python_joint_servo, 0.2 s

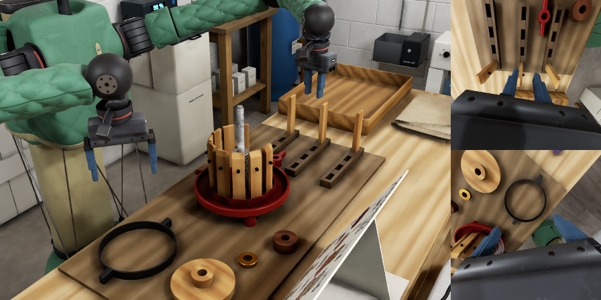R joints 107 55 -92 102 -78 99 -96, 767 -324 1095, 0 0 -100, -59 -81 0, 110. L joints 114 51 -105 96 105 -92 -48, 809 318 1073, 0 0 -100, -100 4 0, 30. Torso joints 572. Camera 1529 -812 1629, -60 63 -49, 73 68 -3
right.servo_j([1.862, 0.957, -1.599, 1.776, -1.370, 1.733, -1.676])
right.gripper.move(0.110)
left.servo_j([1.984, 0.884, -1.833, 1.682, 1.827, -1.601, -0.846])
left.gripper.move(0.030)
torso.move(0.572)

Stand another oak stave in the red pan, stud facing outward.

left.servo_j([1.984, 0.921, -1.860, 1.656, 1.814, -1.592, -0.781])
